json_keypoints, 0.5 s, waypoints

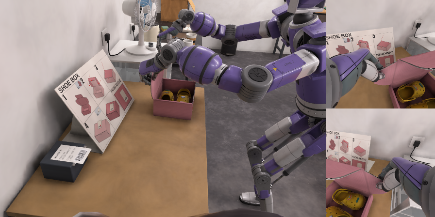R 664 -164 1000, -2 50 -86, 100 -5 -5, 1, tips 15 36 125, 21 52 126, 3 51 126, -12 54 121. L 680 145 999, -6 -50 -87, -100 5 4, 0, tips 15 -39 124, 22 -52 125, 5 -52 125, -13 -51 123. Base. Camera 538 1112 1472, 8 -84 -54, -99 -11 3
{"right": {"points": [665.9, -224.1, 1103.7, 653.5, -163.2, 1000.5, 674.3, -164.2, 999.6], "thumb": [15.0, 35.9, 124.6], "index": [20.7, 51.9, 125.6], "middle": [3.5, 51.5, 125.8], "ring": [-12.2, 54.4, 121.4]}, "left": {"points": [687.6, 204.2, 1102.8, 670.1, 145.3, 999.3, 690.1, 144.3, 998.4], "thumb": [15.3, -39.5, 124.3], "index": [21.9, -51.7, 125.0], "middle": [4.8, -52.1, 124.8], "ring": [-13.4, -51.4, 122.9]}, "base": [0.0, 0.0, 0.000]}

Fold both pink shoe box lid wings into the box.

{"right": {"points": [665.7, -224.0, 1103.6, 653.7, -163.1, 1000.4, 673.7, -164.0, 999.5], "thumb": [19.2, 68.2, 109.0], "index": [19.0, 29.5, 115.5], "middle": [5.1, 40.9, 120.3], "ring": [-11.5, 44.7, 120.1]}, "left": {"points": [687.6, 203.9, 1105.1, 669.9, 144.8, 1001.6, 690.4, 143.8, 1000.7], "thumb": [18.9, -71.3, 107.7], "index": [20.0, -35.0, 117.0], "middle": [5.0, -43.6, 120.3], "ring": [-11.4, -44.5, 120.0]}, "base": [0.0, 0.2, 0.000]}
